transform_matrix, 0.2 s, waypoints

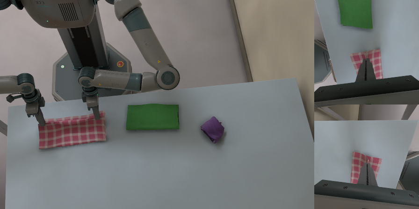R 516 -142 869, 38 3 -92, -92 -7 -38, 2. L 497 117 866, 39 4 -92, 92 8 39, 2. Base. Camera 1015 320 2430, -34 5 -94, 6 100 3
right matrix: 0.077 -0.920 0.383 0.516 -0.997 -0.071 0.028 -0.142 0.001 -0.384 -0.923 0.869; gripper: 0.002
left matrix: -0.085 0.919 0.386 0.497 0.996 0.077 0.036 0.117 0.003 0.387 -0.922 0.866; gripper: 0.002
base: 0.000 0.000 0.000

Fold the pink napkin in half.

right matrix: 0.077 -0.911 0.405 0.495 -0.997 -0.073 0.024 -0.143 0.008 -0.405 -0.914 0.843; gripper: 0.004
left matrix: -0.085 0.909 0.409 0.476 0.996 0.074 0.042 0.115 0.008 0.411 -0.911 0.841; gripper: 0.003
